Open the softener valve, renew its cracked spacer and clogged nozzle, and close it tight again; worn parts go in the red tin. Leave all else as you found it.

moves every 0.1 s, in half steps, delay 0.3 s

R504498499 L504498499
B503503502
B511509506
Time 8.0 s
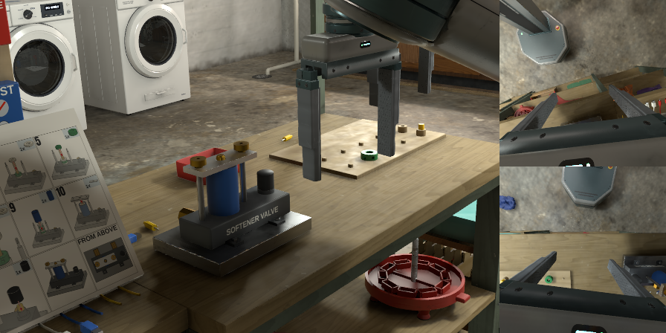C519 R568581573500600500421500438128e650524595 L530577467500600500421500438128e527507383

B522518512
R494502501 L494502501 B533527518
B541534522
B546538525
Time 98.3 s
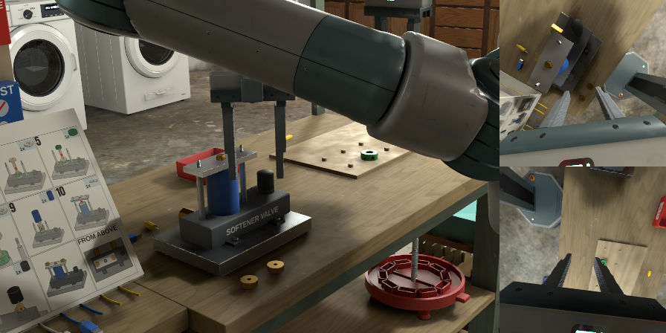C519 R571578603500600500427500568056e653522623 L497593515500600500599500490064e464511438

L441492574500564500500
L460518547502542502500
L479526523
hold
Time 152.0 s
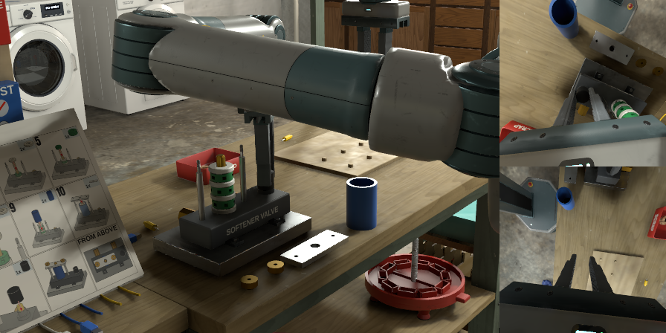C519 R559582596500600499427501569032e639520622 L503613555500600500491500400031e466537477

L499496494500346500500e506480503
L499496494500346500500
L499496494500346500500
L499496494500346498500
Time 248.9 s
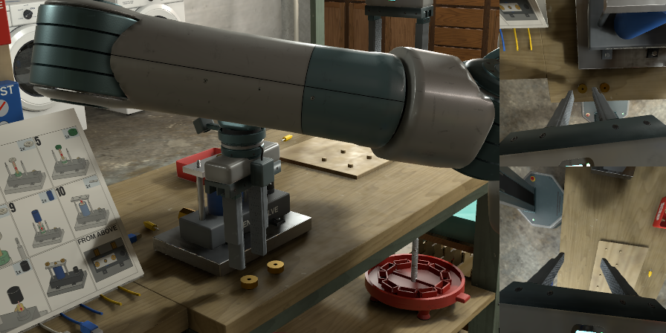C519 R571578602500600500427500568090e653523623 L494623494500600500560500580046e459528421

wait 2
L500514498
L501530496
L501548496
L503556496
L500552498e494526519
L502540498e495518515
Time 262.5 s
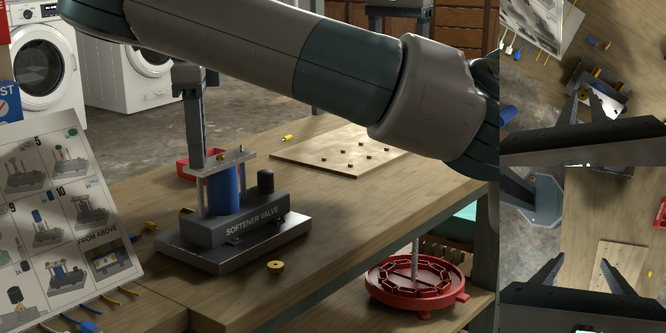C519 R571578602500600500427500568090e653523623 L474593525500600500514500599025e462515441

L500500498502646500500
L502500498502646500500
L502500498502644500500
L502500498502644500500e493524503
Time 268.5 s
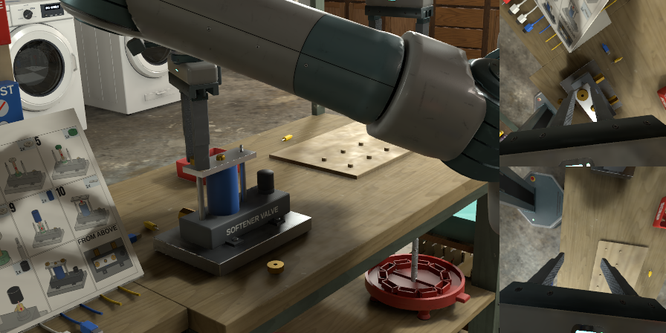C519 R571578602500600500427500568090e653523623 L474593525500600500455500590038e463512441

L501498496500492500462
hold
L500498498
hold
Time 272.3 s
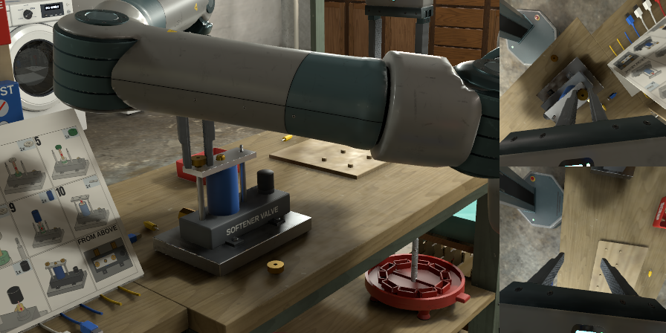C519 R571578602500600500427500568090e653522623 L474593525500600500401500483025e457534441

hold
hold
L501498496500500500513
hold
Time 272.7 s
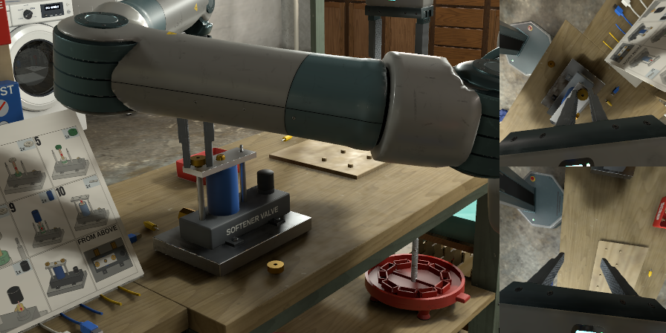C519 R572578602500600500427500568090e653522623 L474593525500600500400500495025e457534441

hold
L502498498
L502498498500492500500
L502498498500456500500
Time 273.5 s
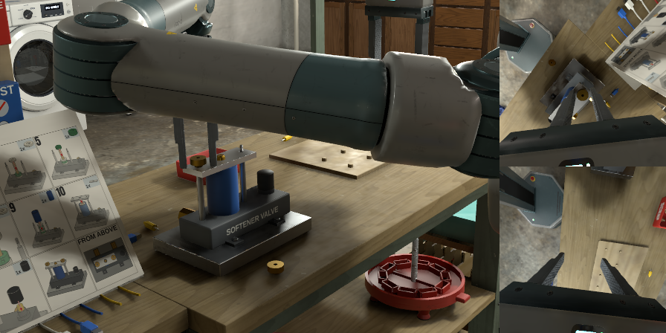C519 R571578602500600500427500568090e653522623 L474593525500600500401500484038e457534441

L500498498500354500500
L500498498500354500500
L500498498500354500500e504482501
L502498498500354500500
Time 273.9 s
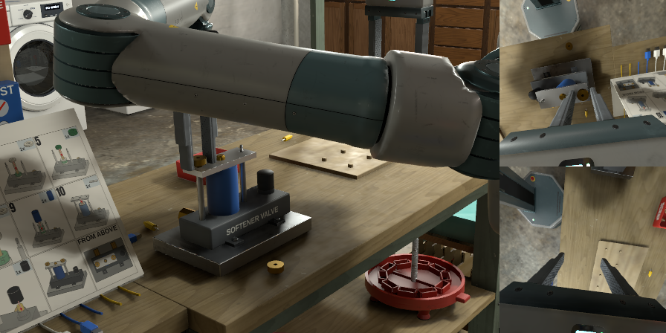C519 R571578602500600500427500568090e653523623 L474593525500600499436500423038e458532441

L502498498500354500500
L502498498502354500500e504482499
L500498498502354500500
L500498498502354500500
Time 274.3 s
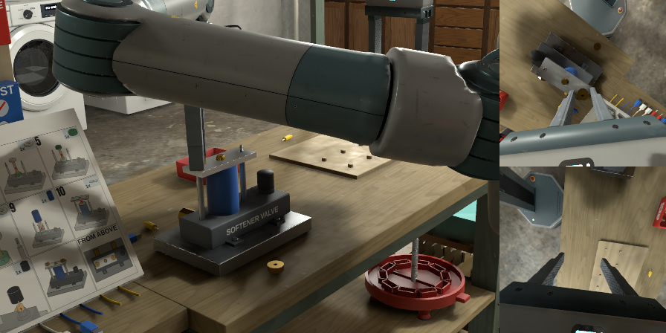C519 R571578602500600500427500568090e653523623 L474593525500600499509499400038e458529441

L500498498500354500500e506478503
L500500498500354498500
L500498498500354500500
L502498498500352500500e506478501
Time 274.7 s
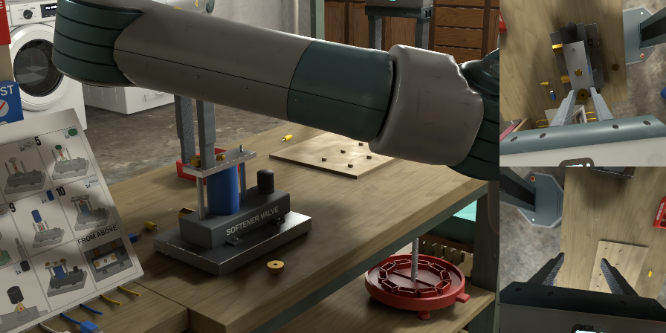C519 R571578602500600500427500568090e653523623 L474593525500600500577500436038e459526440

L502498498500354500500
L502498498500354500500
L502498498500354500500e507476503
L500498498500354500500
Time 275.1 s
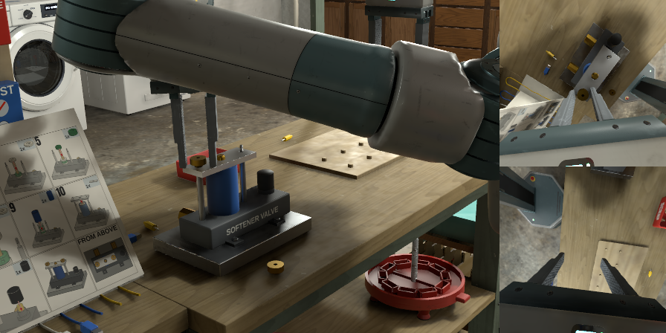C519 R571578602500600500427500568090e653522623 L474593525500600500600500509038e460523440

L500496498500354500500
L500498498500354500500e511472506
L500498498500354500500
L500498498500352500500
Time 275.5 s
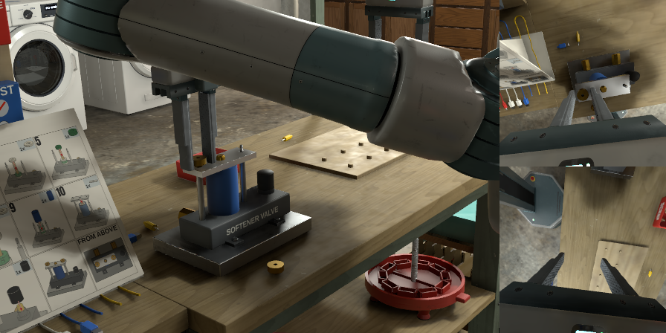C519 R571578602500600500427500568090e653522623 L474593525500600500564500576038e461519440

L500498498500352500500
L500498498500354500500e513470508
L502498498500362500500
L502498498500398500500
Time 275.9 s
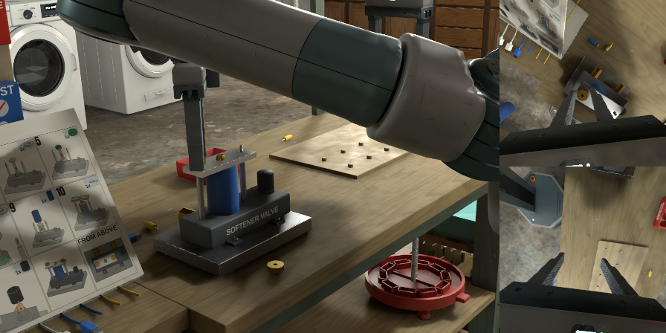C519 R571578602500600500427500568090e653523623 L474593525500600500491500600038e463514440

L502498498500440500500
hold
L501498496500490500462
hold
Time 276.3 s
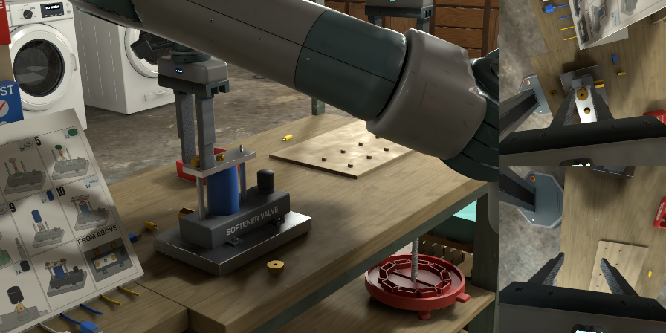C519 R571578602500600500427500568090e653523623 L474593525500600500431500572038e464510441

hold
L500498498
L500498498500504500500
L500500498500518500500
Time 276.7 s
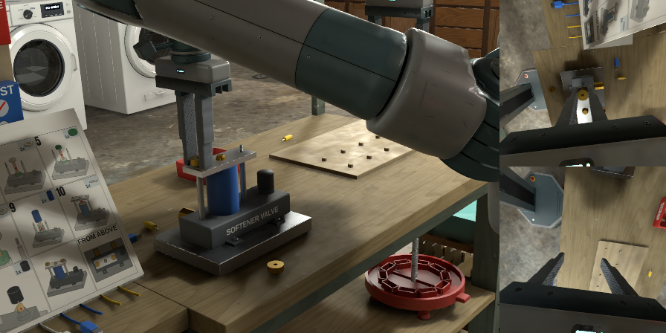C519 R571578602500600500427500568090e653523623 L474593525500600500425500567025e465509441

L500500498500538500500
L500500498500574500500
L500500498500610500500
L500500498500634500500e489526502
L500500498500648500500
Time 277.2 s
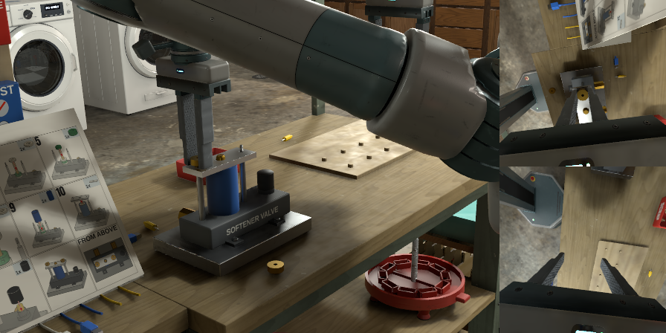C519 R571578602500600500427500568090e653523623 L474593525500600500431500572025e464510441

L500500498500650500500
L500500498502652500500
L500500498502652500500
L500500498502654500500e489530502
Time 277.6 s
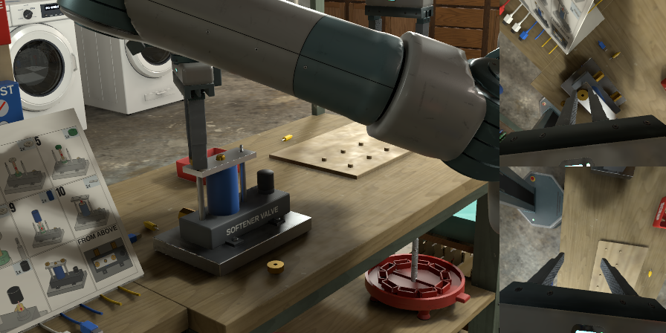C519 R571578602500600500427500568090e653523623 L474593525500600500486500599025e463513441

L500500498502654500500
L500500498502654500500
L500500498502654500500
L500500498502654500500e493526503
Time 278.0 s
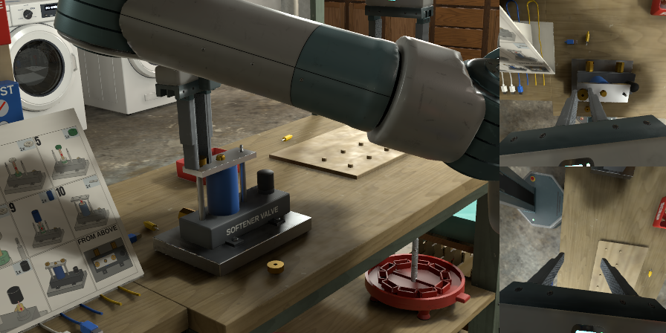C519 R571578602500600500427500568090e653523623 L474593525500600500563500578025e461519440

L500500498502654500500
L500500498502654500500
L500500498502652500500
L500500498500652500500e495522505
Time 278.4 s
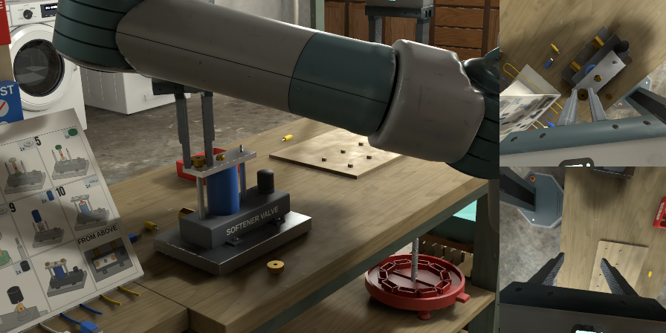C519 R571578602500600500427500568090e653522623 L474593525500600500600500506025e460523440

L500500498500652500500
L500500498500654500500
L500500498500654500500e495522505
L500500498500654500500
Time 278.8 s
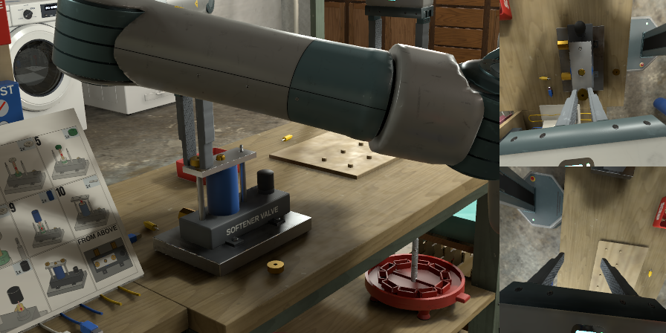C519 R571578602500600500427500568090e653523623 L474593525500600500573500431025e459526441

L500500498500654500500
L500498498500654500500e497520507
L500498498500654500500
L500498498500652500500
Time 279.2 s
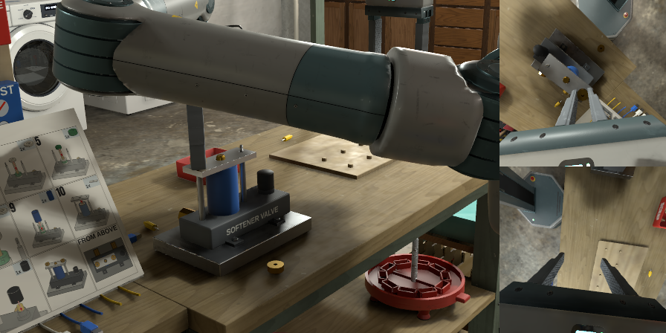C519 R571578602500600500427500568090e653523623 L474593525500600500499500400025e458529441

L500498498500652500500e497518506
L500498498500646500500
L500498498500608500500
L500498498500564500500
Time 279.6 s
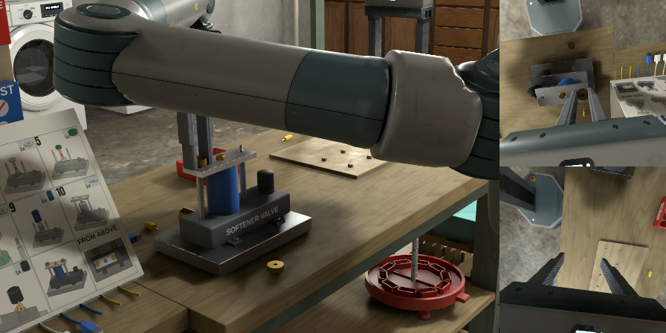C519 R571578602500600500427500568090e653523623 L474593525500600500426500433025e457532441

hold
hold
hold
hold
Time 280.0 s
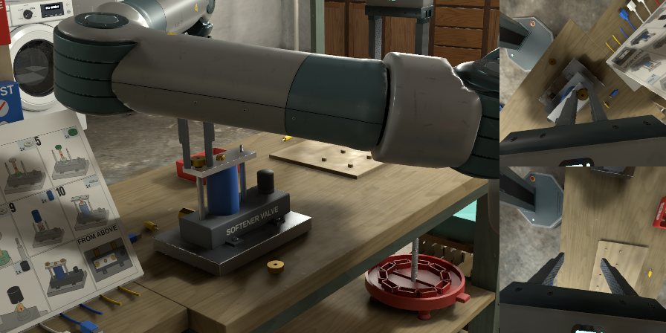C519 R571578602500600500427500568090e653523623 L474593525500600500401500490025e457534442

L500498498500500500513
hold
hold
hold
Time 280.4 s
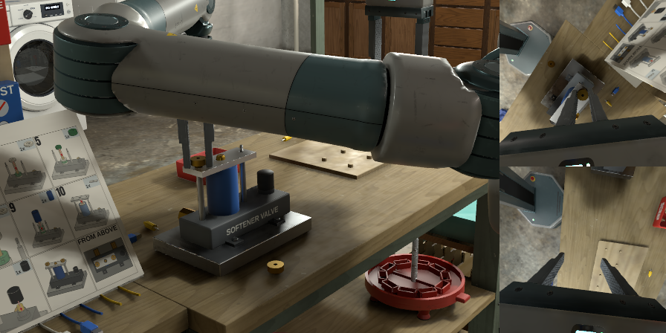C519 R571578602500600500427500568090e653523623 L474593525500600500400500494025e457535442

L503498496500492500500
L503498496500456500500
L503498496500414500500e502488500
L502500498500380500500
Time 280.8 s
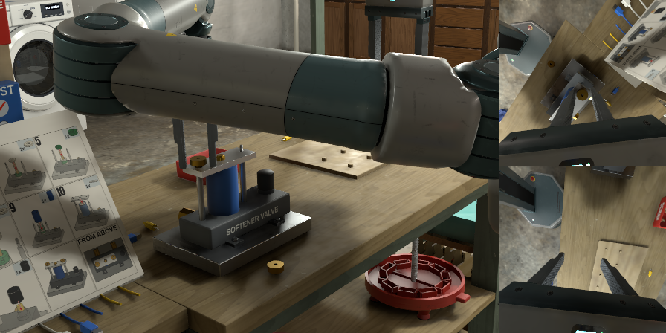C519 R571578602500600500427500568090e653523623 L474593525500600500400500494038e457535442

L502498498500364500500
L502498498500358500500e504484503
L500498498500354500500
L500498498500354500500
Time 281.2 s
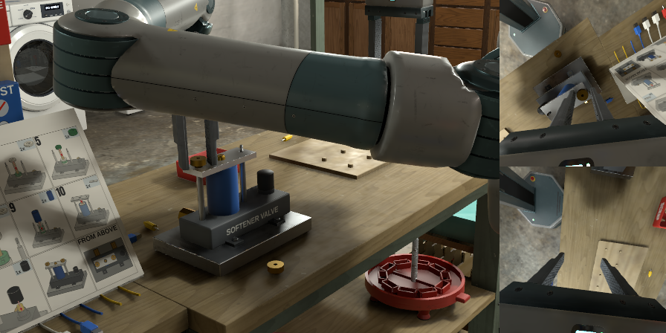C519 R571578602500600500427500568090e653522623 L474593525500600499412500452038e457533441

L500498498502354500500e504482501
L502498498502354500500
L502498498502354500500
L502498498500354498500e504482501
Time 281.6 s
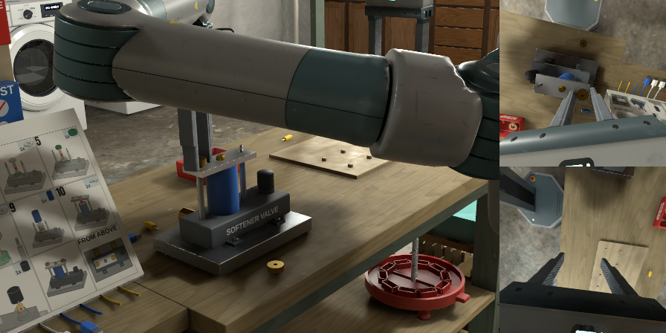C519 R571578602500600500427500568090e653523623 L474593525500600499471499404038e458531441

L500498498500354498500
L500498498500352500500
L500498498500352500500e506480501
L502500498500354500500
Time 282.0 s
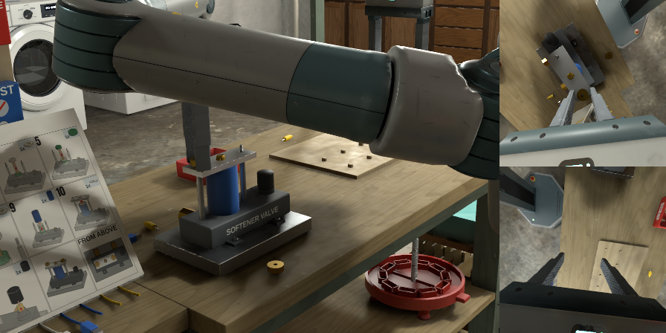C519 R571578602500600500427500568090e653522623 L474593525500600500546500411038e458528441

L500498498500354500500
L500498498500354500500e506478501
L500498498500354500500
L500498498500354500500
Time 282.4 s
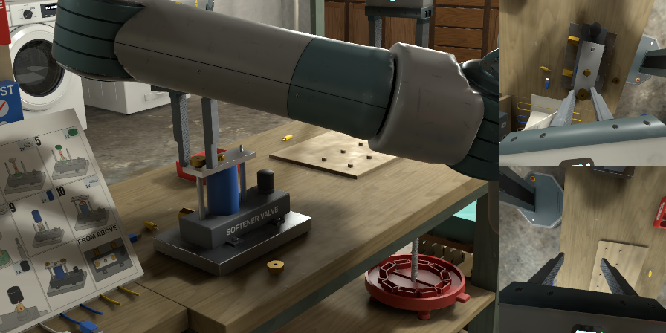C519 R571578602500600500427500568090e653523623 L474594525500600500596500471038e459525440

L502498498500354500500e507476503
L502498498500354500500
L502496498500354500500
L502498498500354500500e511470506
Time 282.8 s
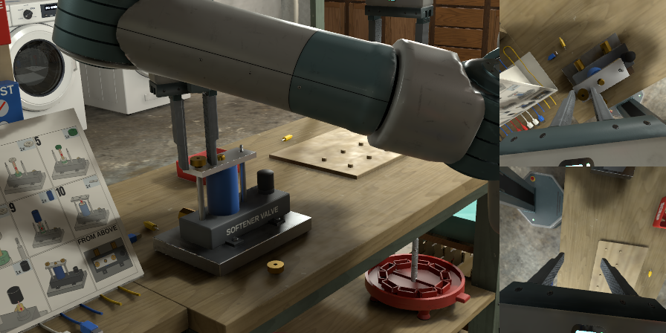C519 R571578602500600500427500568090e653522623 L474594525500600500588500547038e460521440

L500498498500354500500
L500498498500354500500
L500498498500354500500
L500498498500352500500
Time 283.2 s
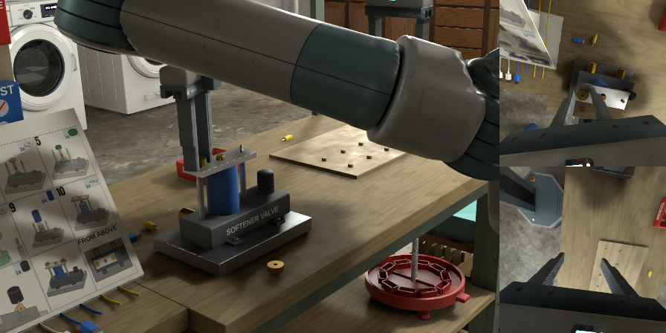C519 R571578602500600500427500568090e653523623 L474593525500600500530500595038e461517440

L500498498500360500500
L500498498500396500500e510476510
hold
hold
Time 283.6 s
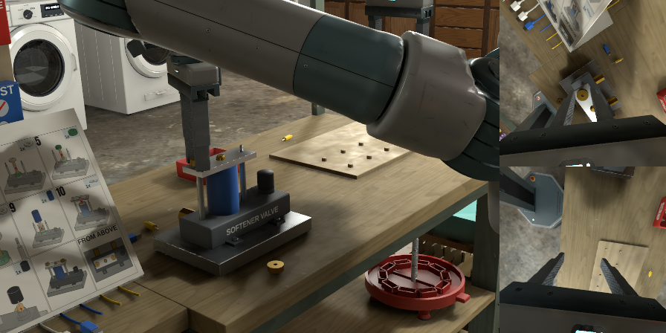C519 R571578602500600500427500568090e653523623 L474593525500600500453500588038e463513441

L503498496500492500462
hold
hold
hold
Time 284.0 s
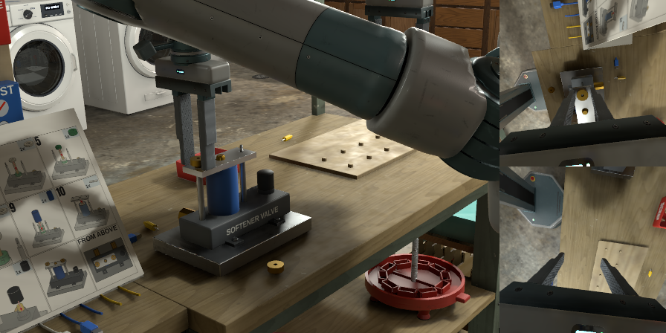C519 R571578602500600500427500568090e653522623 L474593525500600500426500567038e465509441

L500498498500502500500
L500498498500516500500
L500500498500536500500
L500500498500574500500
L500500498500608500500
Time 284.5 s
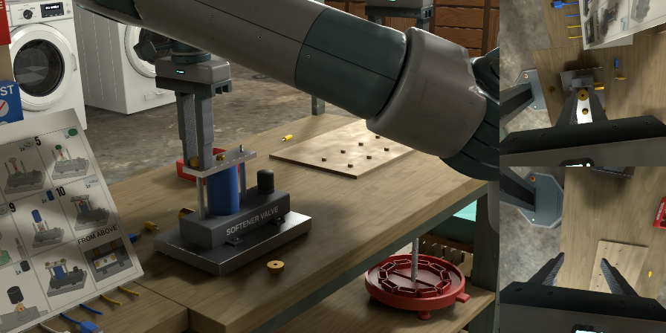C519 R571578602500600500427500568090e653522623 L474593525500600500426500567025e465509441

L500500498500632500500
L500500498500642500500e489530502
L500500498500646500500
L500500498500648500500
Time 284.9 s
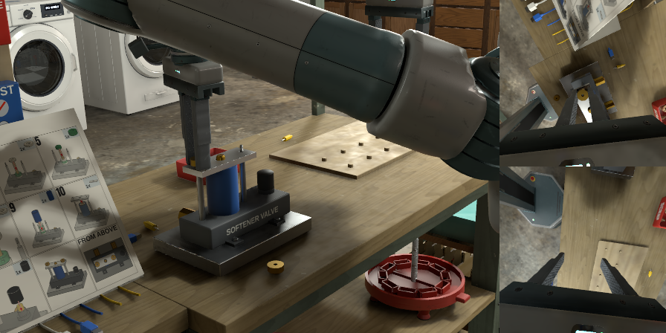C519 R571578602500600500427500568090e653522623 L474594525500600500457500590025e464512441

L500500498500648500500
L500500498502648500500e491528504
L500500498502648500500
L500498498502648500500
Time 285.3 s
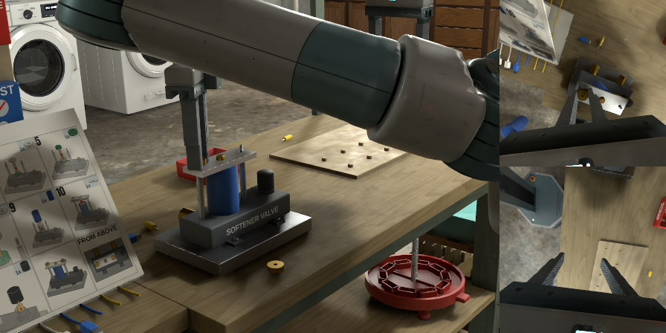C519 R571578602500600500427500568090e653523623 L474594525500600500533500594025e462516441

L500498498502648500500
L500498498502648500500e493526505
L500498498502650500500
L500498498502650500500
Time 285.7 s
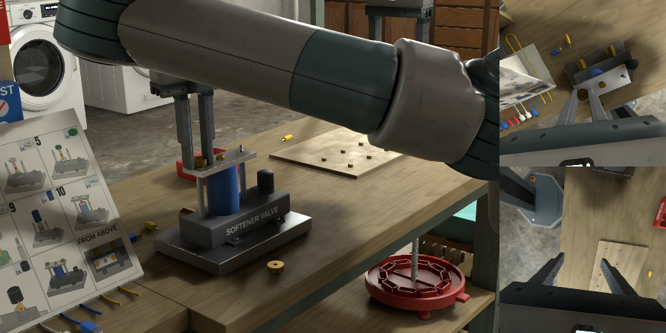C519 R571578602500600500427500568090e653523623 L474594525500600500590500543025e460520440

L500498498502650500500e493524503
L500498498502648500500
L500498498500648500500
L500498498500644500500e495520503
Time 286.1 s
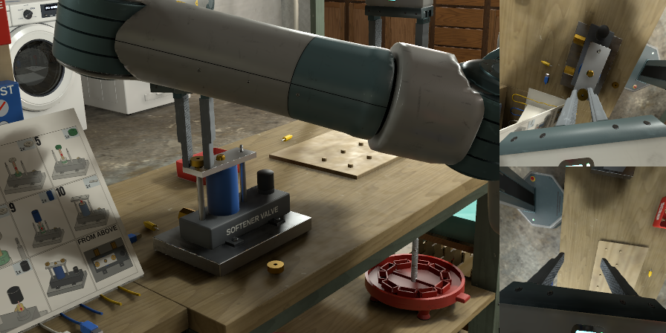C519 R571578602500600500427500568090e653523623 L474594525500600500594500465025e459524441

L500498498500628500500
L500498498500608500500
L500498498500590500500
L500498498500582500500
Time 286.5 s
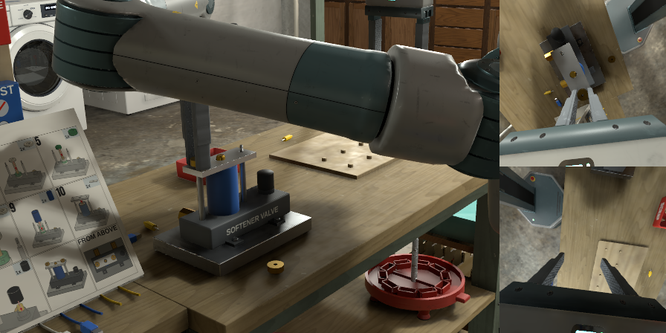C519 R571578602500600500427500568090e653522623 L474594525500600500541500409025e458528441

L500498498500580500500
L500498498500576500500e499508506
L500498498500556500500
hold
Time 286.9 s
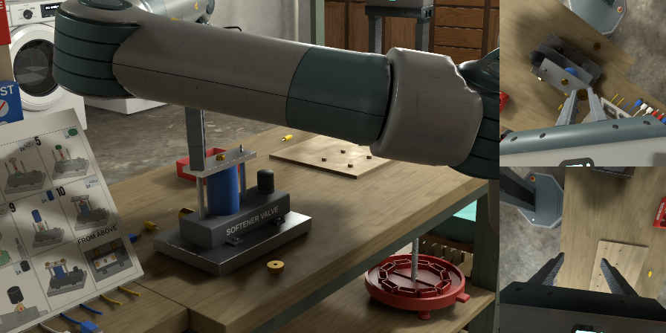C519 R571578602500600500427500568090e653523623 L474594525500600500492500400025e458530441

hold
hold
hold
hold
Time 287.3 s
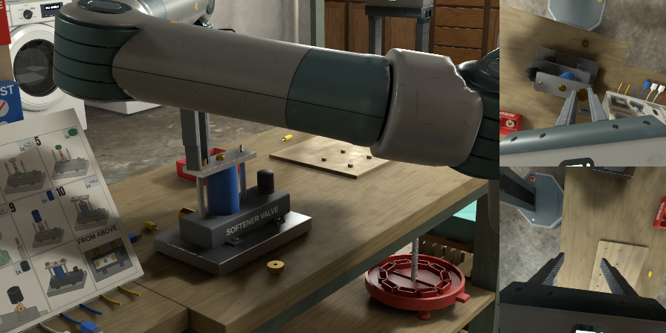C519 R571578602500600500427500568090e653523623 L474594525500600500465500406025e458531441

L500498498500504500519
hold
hold
hold
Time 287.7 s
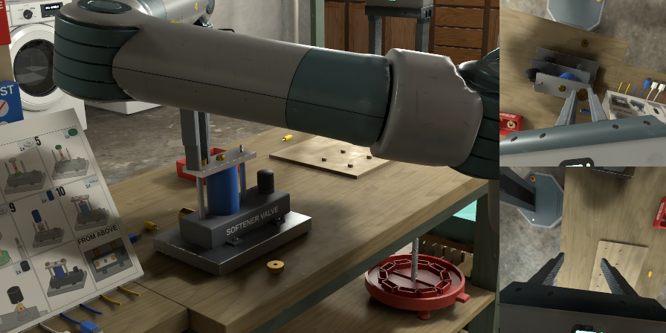C519 R571578602500600500427500568090e653523623 L474594525500600500464500407026e458531441

L503496496500498500500
L502478498500484500500
L505456495500466500500
L523438486500438500500
L548436470500412500503e510452479
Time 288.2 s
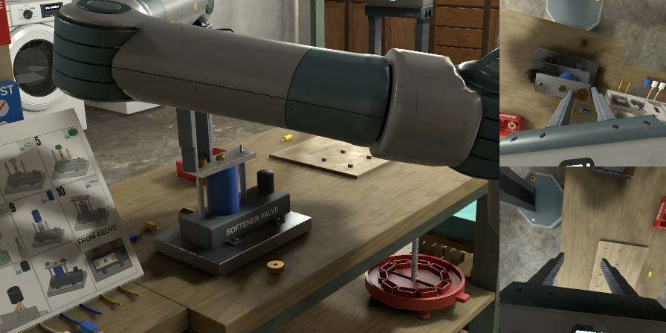C519 R571578602500600500427500568090e653523623 L474594525500600499463500407044e458531441

L580464452500394500500e510456471
L599502437500386500500e507468465
L604550436500384498500
L593588440500384498500
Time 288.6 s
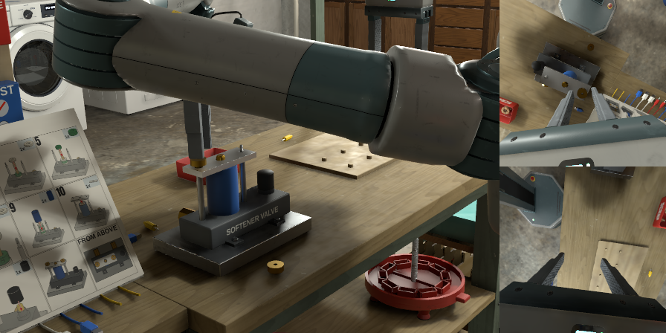C519 R571578602500600500427500568090e653523623 L477586523500600500489500401047e459526440

L581614450500386498500
L572630455500388498500e489542504
L565634459500394498500e490546512
L558630462500402498500
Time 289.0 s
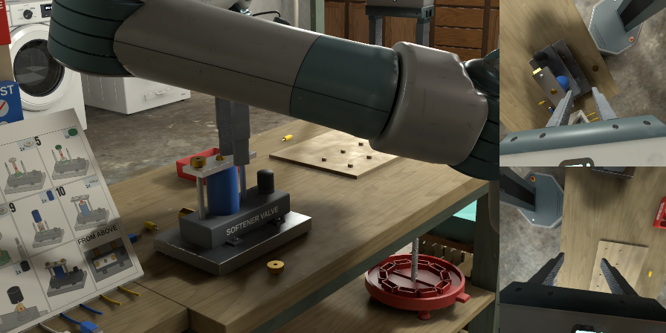C519 R572578602500600500427500568090e653523623 L491590514499600500548501412047e459523435

L544612472500428498500
L528588481500454498500
L514556490
hold
